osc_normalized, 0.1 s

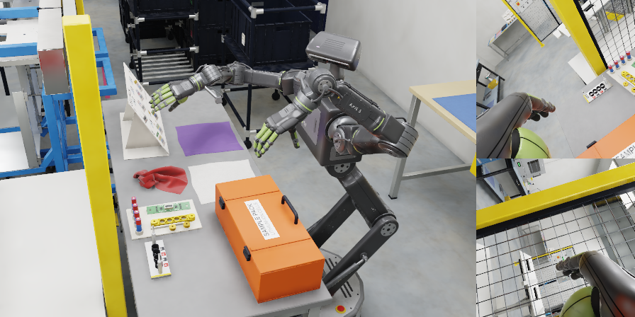R 631 -142 320, 72 -12 -68, 55 69 47, 96, tips 15 -12 123, 21 106 124, 4 106 125, -13 107 122, -28 104 102. L 385 427 472, 0 0 -100, -100 0 0, 96, tips 15 12 123, 21 -106 124, 4 -106 125, -13 -107 122, -28 -104 102. Base. Camera 832 1603 1257, -23 -80 -55, -97 25 3

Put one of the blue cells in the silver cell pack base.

[-0.071, 0.009, -0.053, 0.085, 0.148, -0.038, -1.00, 0.000, 0.000, 0.000, 0.000, 0.000, 0.000, 0.000, 0.000, 0.000, 0.000, 0.000, 0.000, 0.000, 0.000, 0.000, 0.000, 0.000, 0.000, 0.000, 0.000, 0.000, -1.00, 0.000, 0.000, 0.000, 0.000, 0.000, 0.000, 0.000, 0.000, 0.000, 0.000, 0.000, 0.000, 0.000, 0.000, 0.000, 0.000, 0.000, 0.000]
